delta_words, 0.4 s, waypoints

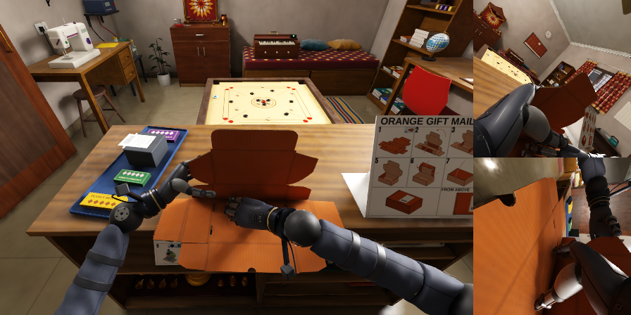R 36 541 385, 3 70 72, -100 -3 7, 96, tips 16 -12 123, 21 106 124, 4 106 125, -13 107 122, -28 104 102. L -63 394 396, 100 -1 -1, -1 24 -97, 89, tips 16 5 124, 21 -99 125, 4 -99 125, -12 -99 121, -28 -100 104. Base. Head 0 40. Camera 556, 0 64 77, 100 0 0

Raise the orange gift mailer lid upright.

R right 1 down 10 near 2 tipnear 1 tipright 2 close 7t502504501i510497501r500500500 L right 2 down 29 near 66 tipaway 14 cw 1 close 1t500500500i501501500m500499500r500500500l501501500 B500500500
